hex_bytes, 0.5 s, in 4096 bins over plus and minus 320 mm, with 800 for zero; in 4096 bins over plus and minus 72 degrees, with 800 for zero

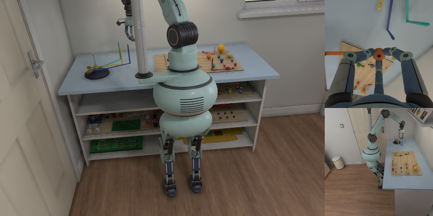R -222 543 1722, 0 100 0, -2 0 100, 23, tips 0 -19 146, 17 9 146, -17 10 146. Base. Camera 1536, -3 54 84, 100 5 0

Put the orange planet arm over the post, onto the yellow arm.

AE572C7FC7FF801748F1F800800800800800800800800800800800800
